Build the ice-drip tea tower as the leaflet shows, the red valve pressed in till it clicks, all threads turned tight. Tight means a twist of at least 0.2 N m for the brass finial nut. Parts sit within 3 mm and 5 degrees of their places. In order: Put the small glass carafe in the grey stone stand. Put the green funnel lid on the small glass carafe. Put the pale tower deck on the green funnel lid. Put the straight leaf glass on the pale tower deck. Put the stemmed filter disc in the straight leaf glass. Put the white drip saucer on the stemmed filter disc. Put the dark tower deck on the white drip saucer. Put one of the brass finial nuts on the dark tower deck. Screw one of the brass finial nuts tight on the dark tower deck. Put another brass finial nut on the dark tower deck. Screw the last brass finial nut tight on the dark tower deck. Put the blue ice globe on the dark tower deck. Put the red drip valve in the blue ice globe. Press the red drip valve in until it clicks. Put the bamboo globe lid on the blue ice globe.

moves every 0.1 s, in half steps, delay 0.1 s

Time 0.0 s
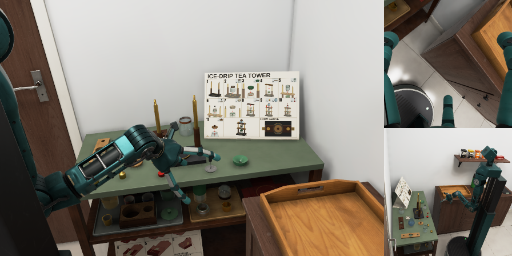C528 R492638442565573519543485411148t500416653i573542653m427542653e406604382

hold
R487494507499498504500t500506500i495497500m505497500
R465486516500498511500t500512500i490494500m510494500
R445478525498494524500t500511500i490494500m510494500
R432474530497492539500t500509500i491495500m509495500
R427470534498490547500t500506500i491495500m509495500
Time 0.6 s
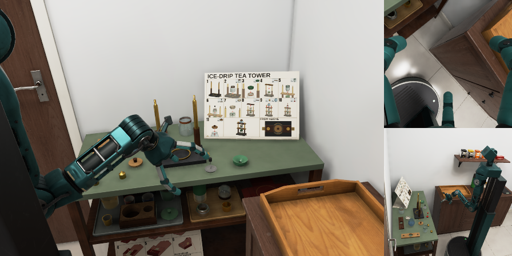C528 R481634447551583521549492413126t500428653i562536653m438536653e409605383

R423468535497488552500t500505500i491495500m509495500
R421468536499486545500t500505500i491495500m509495500
R416468538501486534500t500507500i492495500m508495500
R412468539502488523500t500508500i497498500m503498500
R412468539503488514500t500508500i497498500m503498500
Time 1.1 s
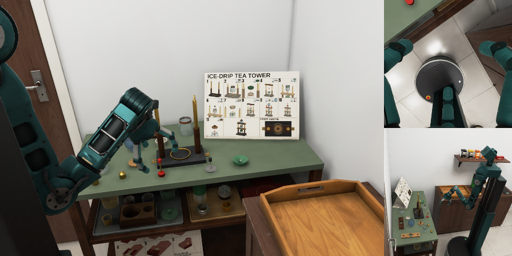C528 R458626457517596524558510419101t500438653i550529653m450529653e416604390

R411468537503488509500t500501500i494497500m506497500
R411468537503490508500t500513499i476486496m524486496
R412468539504490505500t500501500i499500500m501500500
R414468539505490502500t500506500i497498500m503498500
R412468539506490504500t500497500i512507501m488507501
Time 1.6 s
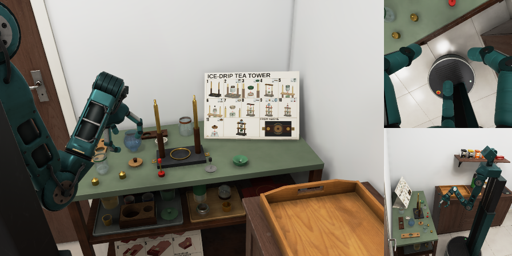C528 R433617468510596528565515426082t500446653i541524653m459524653e414604392

R412468539506490506500
R415470536507490508500
R419472535508492510500
R432476530505494509500
R450482522503496508500
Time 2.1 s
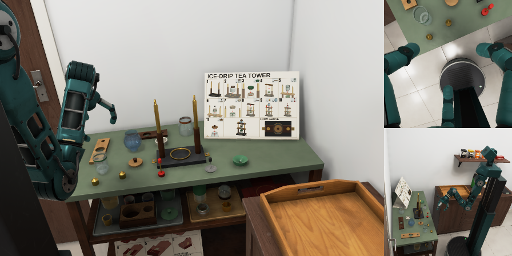C528 R411609478502594533569523432093t500445653i547527652m453527652e413603399

R470490512502498506500
hold
hold
hold
hold
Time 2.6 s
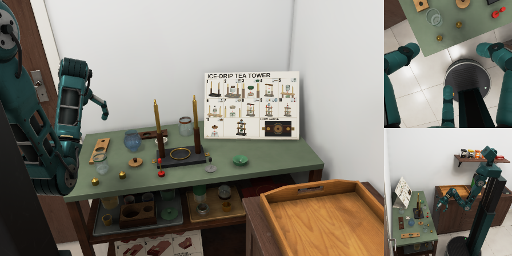C528 R407608479499594534569525432093t500445653i547527652m453527652e413603400

B500500499
B500500493
B501500483
B501500471
B501500460
R503500501 B502500450
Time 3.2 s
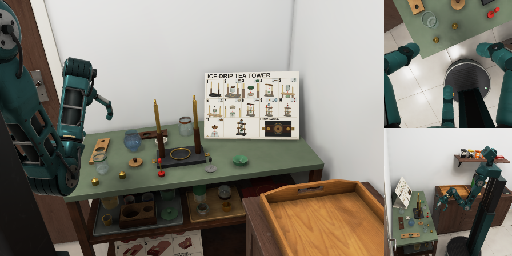C528 R414608480501594534565525428093t500445653i547527652m453527652e415603400

B502500441
B502500434
R502500499 B503500428
B503500425
B503500422
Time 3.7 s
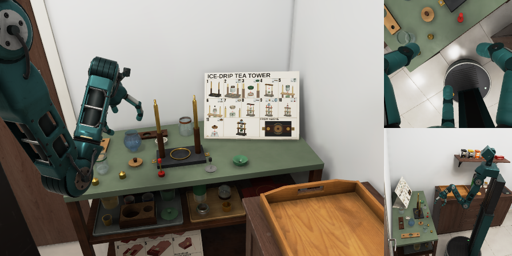C528 R446608476510594533543525414093t500445653i547527652m453527652e425603399

B503500422
B503500423
B502500426
B502500430
B502500437
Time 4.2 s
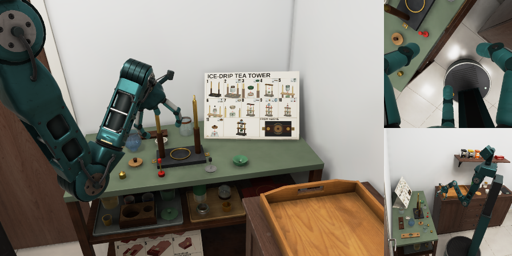C528 R473608464518594529520525405093t500445653i547527652m453527652e434603395

B502500446
B502500455
R498500501 B502500465
B501500475
B501500487
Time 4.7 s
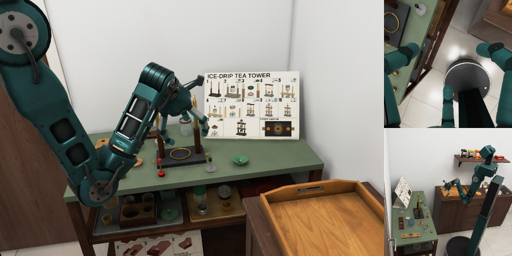C528 R490608453523594525503525403093t500445653i547527652m453527652e439603392

R496498501 B503500497
B512500503
B525500506
R506504506 B539500508
B549500510
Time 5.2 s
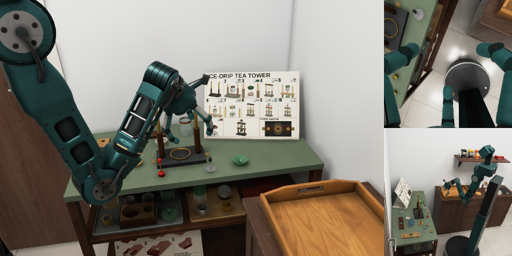C528 R494607457524594526503526403093t500445653i547527652m453527652e445603399

B557501512
B561501513
B562501512
B559501511
B555501511
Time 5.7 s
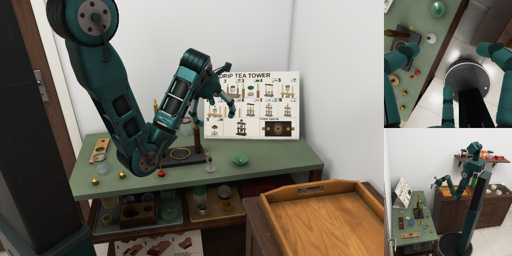C528 R513608485522594526507525403093t500445653i547527652m453527652e466603425

B548500509
B538500507
B525500506
B511500503
hold
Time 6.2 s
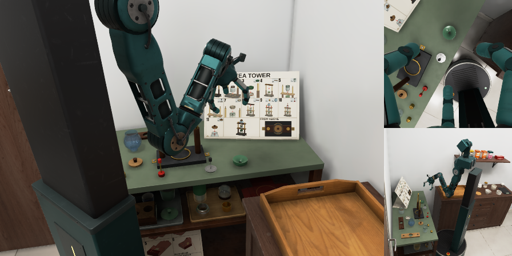C528 R524608504521594526510525404093t500445653i547527652m453527652e477603439

hold
hold
hold
hold
R501504502
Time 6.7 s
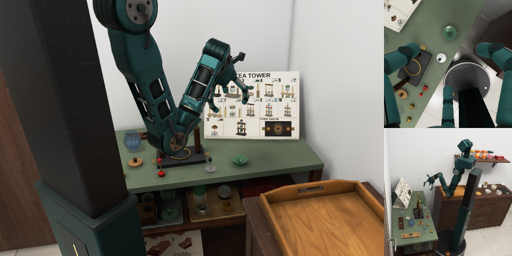C528 R523608502521594527510525404093t500445653i547527652m453527652e476603438

R499510498e500510500
R497520497e501524502
R499534498e501536502
R501546502e497542499
R501554504e494544496
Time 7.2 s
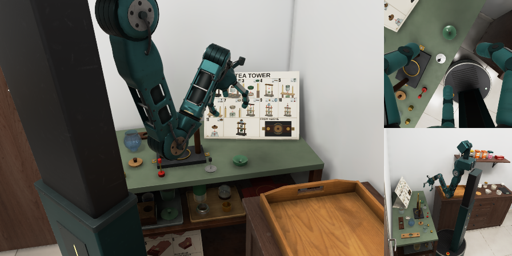C528 R523614502521594527510525404093t500445653i547527652m453527652e476610438

R501550502e496544495
R499544498e499542498
R499540498e500542500
R500540500e501542502
R500542500e500542500
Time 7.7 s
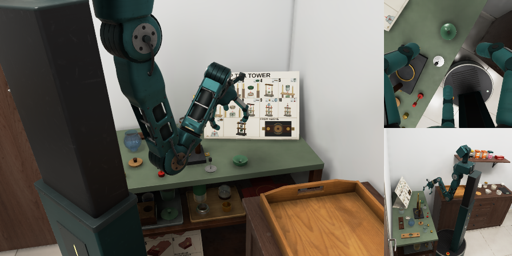C528 R523627502521594527510525404093t500445653i547527652m453527652e475622438

R500540500e500542500
R500538500e501540502
R500540500e500540500
R500540500e500540500
R500536500e503540501
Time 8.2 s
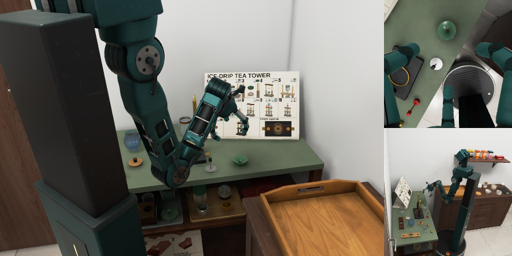C528 R523638503521594527510525404093t500445653i547527652m453527652e475633438

R500526500e509538507
R500514500e506524506
hold
hold
hold
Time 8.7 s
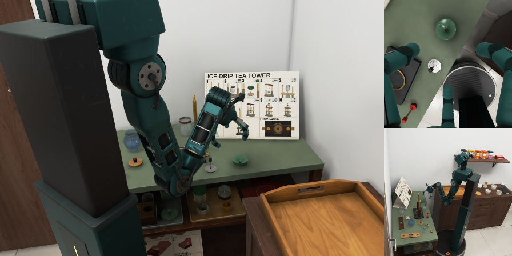C528 R523643503521594527510525404093t500445653i547527652m453527652e476638439

hold
R502500529
R503500558498498501500
R504500585499494503500
R501500601501492502500
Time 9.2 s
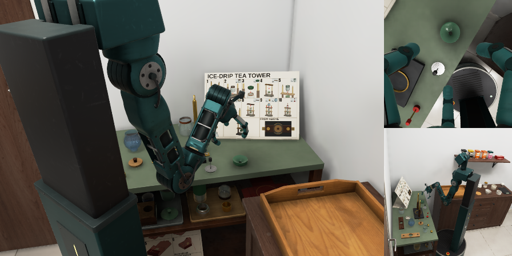C528 R524643513520594526511524404093t500445653i547527652m453527652e481636445

R498500609503492501500
R491500609503490503500
R482498606505490502500
R473498605505490502500
R464500602505488502500
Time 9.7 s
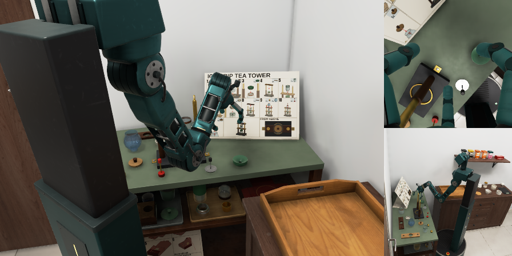C528 R521643540516594529518526405093t500445653i547527652m453527652e486629463

R451500597507488502500
R441502591507488502500
R432502583504490501500
R423500578502490499500
R418500573501490497500
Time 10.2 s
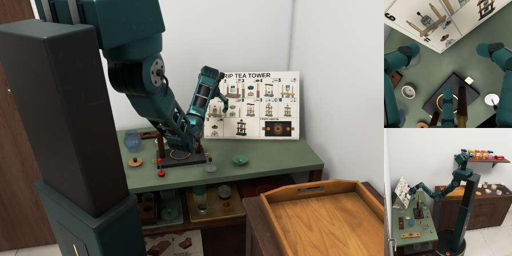C528 R506643565511594533527529408093t500445653i547527652m453527652e482623476

R416504568498492494500
R412510565495494491500
R418522556494494489500
R427532547497496491500
R453540529
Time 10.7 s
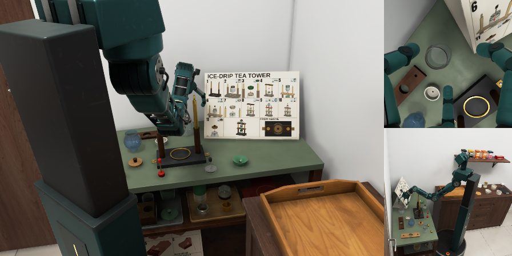C528 R483647583516594530535522409093t500445653i547527652m453527652e471615488

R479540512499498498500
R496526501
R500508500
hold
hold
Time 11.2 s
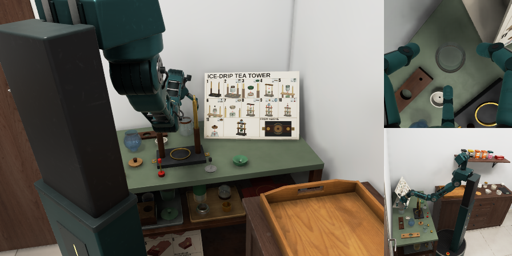C528 R479653585517594529537521409093t500445653i547527652m453527652e470615488

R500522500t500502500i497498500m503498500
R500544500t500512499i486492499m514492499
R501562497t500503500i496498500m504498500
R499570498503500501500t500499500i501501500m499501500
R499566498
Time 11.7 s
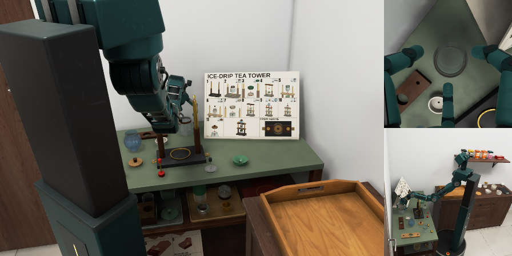C528 R479666585517594529537522410081t500450652i541524652m459524652e470616486

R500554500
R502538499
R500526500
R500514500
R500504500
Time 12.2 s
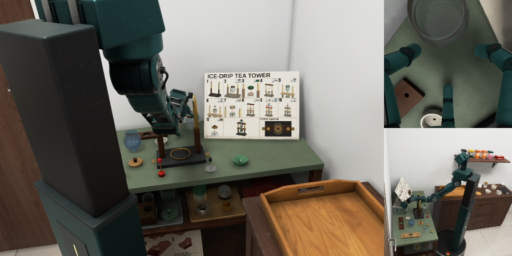C528 R479675585517594530537522410088t500448652i545526652m455526652e470616487

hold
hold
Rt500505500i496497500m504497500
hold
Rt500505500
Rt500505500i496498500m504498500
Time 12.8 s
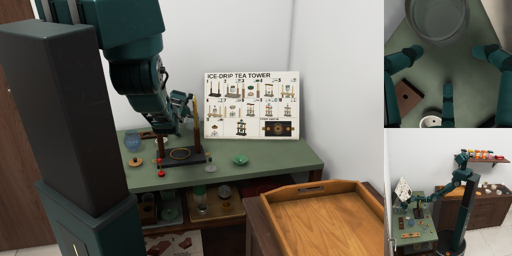C528 R479675585517594530537522410079t500452652i541524652m459524652e470616487

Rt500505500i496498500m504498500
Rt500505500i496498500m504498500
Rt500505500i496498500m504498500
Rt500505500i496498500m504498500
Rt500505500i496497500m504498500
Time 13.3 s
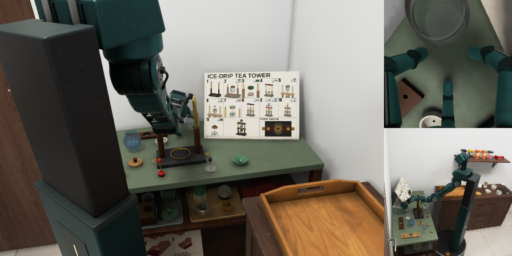C528 R479675585517594530537522410067t500460653i536521652m464521652e470616487

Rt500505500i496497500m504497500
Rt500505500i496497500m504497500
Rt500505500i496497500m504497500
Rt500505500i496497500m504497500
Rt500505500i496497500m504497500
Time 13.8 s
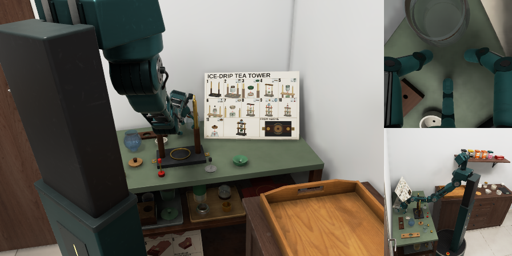C528 R479675585517594530537522410052t500467653i530517652m470518652e470616487

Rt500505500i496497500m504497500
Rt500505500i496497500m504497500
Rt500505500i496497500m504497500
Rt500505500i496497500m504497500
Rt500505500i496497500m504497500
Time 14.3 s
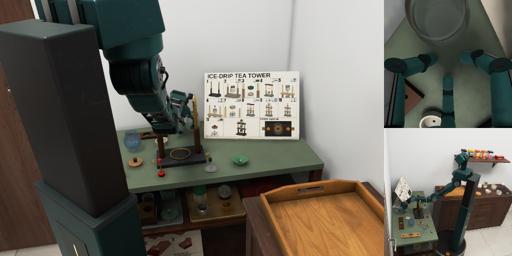C528 R479675585517594530537522410036t500476652i523514652m476514652e470616487

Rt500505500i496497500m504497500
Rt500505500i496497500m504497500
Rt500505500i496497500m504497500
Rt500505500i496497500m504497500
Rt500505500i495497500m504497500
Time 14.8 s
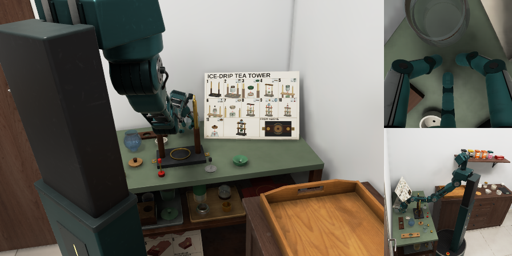C528 R479675585517594530537522410023t500483653i518510653m482511653e470616487

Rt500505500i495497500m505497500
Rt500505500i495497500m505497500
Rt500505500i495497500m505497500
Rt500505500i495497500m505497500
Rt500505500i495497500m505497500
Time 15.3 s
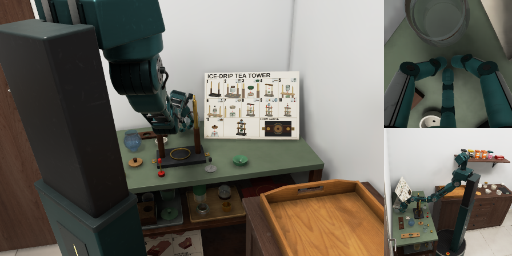C528 R479675585517594530537522410008t500490653i511506653m488507653e470616487

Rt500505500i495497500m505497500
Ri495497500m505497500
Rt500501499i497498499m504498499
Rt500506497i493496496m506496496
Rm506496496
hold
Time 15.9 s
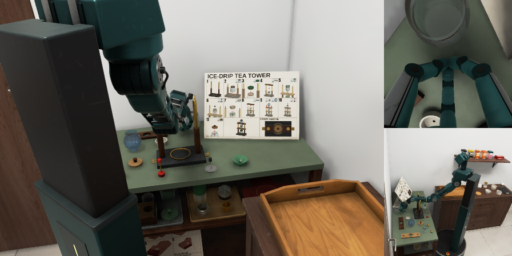C528 R479675585517594530537522410000t500493653i507504653m493504653e470616487

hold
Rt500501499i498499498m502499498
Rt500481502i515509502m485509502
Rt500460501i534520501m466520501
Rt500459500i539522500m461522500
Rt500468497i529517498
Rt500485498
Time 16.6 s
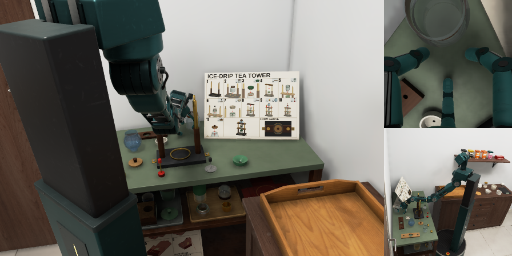C528 R479675585517594530537522410081t500451654i542524654m458524654e470616487

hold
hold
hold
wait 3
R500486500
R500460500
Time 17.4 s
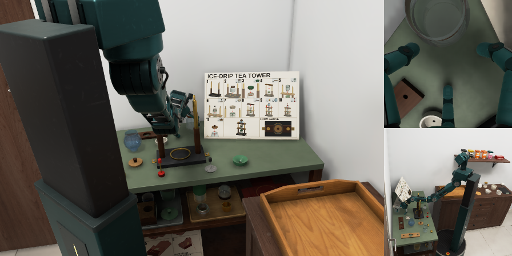C528 R479674585517594530537522410094t500445653i548528653m452528653e470616487

R500434500
R500416500
R500418500
R500436500
R501460502
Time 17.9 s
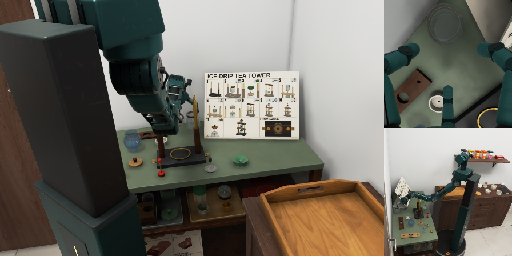C528 R479655585517594530537523410094t500445653i548528653m452528653e470616487

R501484502
hold
hold
R508472497499492496500t500501500i498499500m502499500
R519444493498482494500t500507499i491495499m509495499
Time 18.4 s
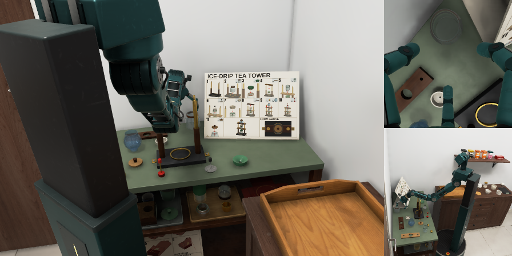C528 R479651585517594530539522410094t500445653i548528653m452528653e470615488

R544428487501474491500t500501500i498499500m502499500
R567426481502466489500t500509499i490494499m510494499
R583432477505460485500t500498500i503502500m497502500
R591442477508456480500
R595452475509454476500
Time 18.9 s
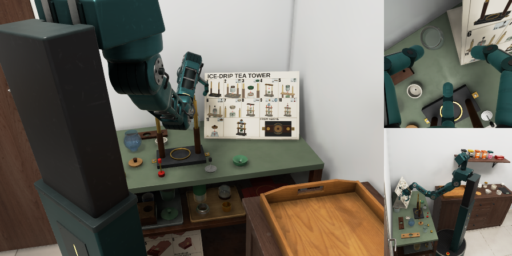C528 R497633580518590540568518429084t500449652i543525652m457525652e482613488

R598458476507454472500
R596466477506454468500
R593470480505454465500
R591474481502456463500
R588476484499460462500
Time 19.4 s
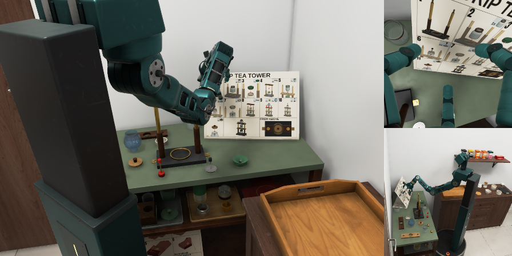C528 R523623574524581554594495466089t500447652i546526652m454526652e497607487

R586478485494460460500
R585480487492460458500
R583482488488462460500
R581484489484464459500
R580482487480464460500
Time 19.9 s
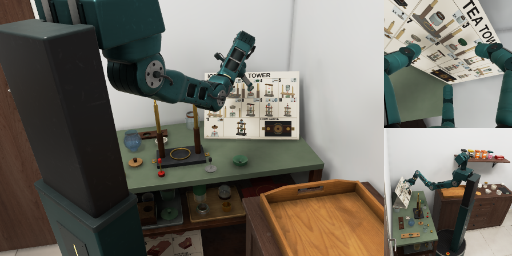C528 R546618571533575557591458503089t500447652i546526652m454526652e508594490

R578482486478464461500
R578482486478464461500
R576484482476464462500
R574482476474464462500
R570480471472464463500
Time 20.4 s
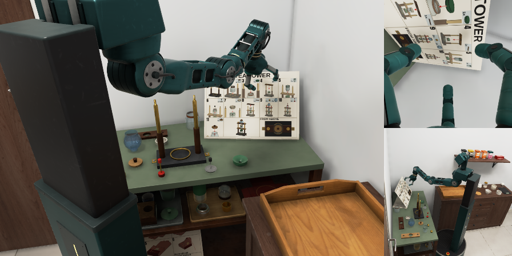C528 R568613566540574554563435543089t500447652i546526652m454526652e516576493

R568478465473464465500
R565478460471464466500
R558476452471464466500
R553472445469464466500
R545472440468464469500
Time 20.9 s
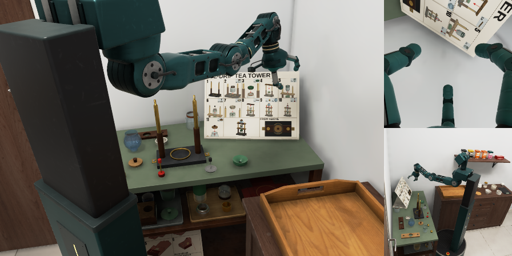C528 R585607553546575548521438576089t500447652i546526652m454526652e520571491

R539470436468464469500
R531470432465464472500
R526468429462464475500
R521466427461464480500
R518466424461464484500
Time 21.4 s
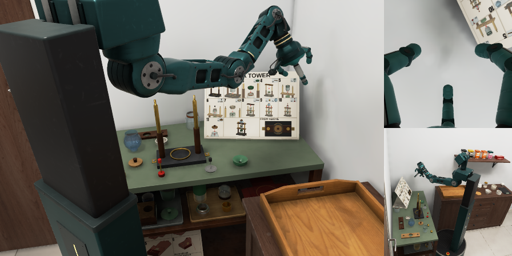C528 R593598534549578540479467592089t500447652i546526652m454526652e521580486

R517464422457462487500
R513464421457462492500
R511464418458462494500
R510464414459460497500
R508460406460458501500
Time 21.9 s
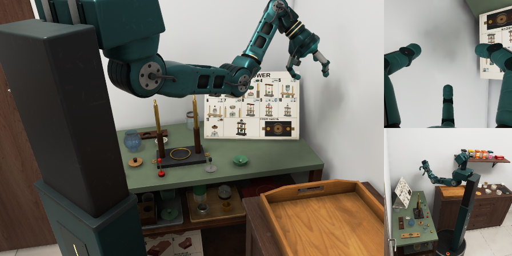C528 R597587509542588523441507581089t500447652i546526652m454526652e525583480

R504458403463458502500
R504458401467458503500
R503456399472460504500
R501456400475464502500
R497462408481470500500
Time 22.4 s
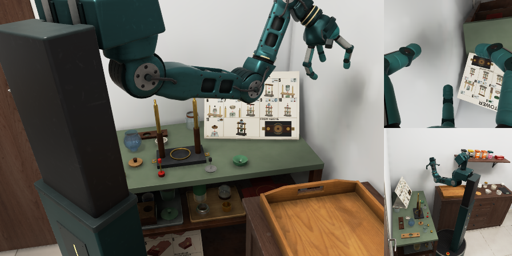C528 R598577484534593512418523553089t500447652i546526652m454526652e534583469

R498470427489480500500
R497478450494488500500
R498488475
R499498492
hold
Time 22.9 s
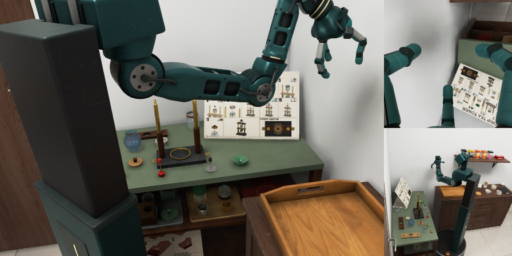C528 R597572472533594510413526542089t500447652i546526652m454526652e538582462

hold
hold
B495500501
B485500504
B474500507
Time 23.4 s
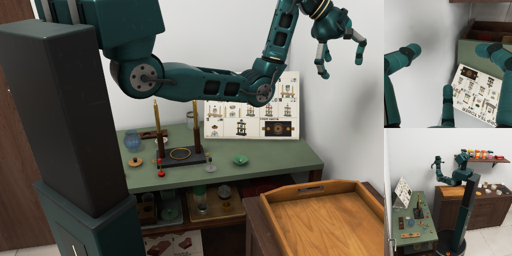C528 R595573471532594510413525542089t500447652i546526652m454526652e536582460

R494494494502500499500 B465500510
B456500512
R496496495 B449499515
B442499517
B437499517
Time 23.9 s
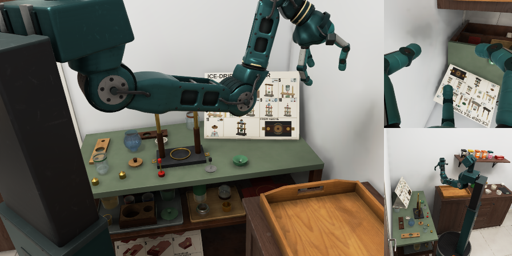C528 R574572457532594512411525537089t500447652i546526652m454526652e518582445

B434499517
B433499519
B432499519
B435499518
B439499517
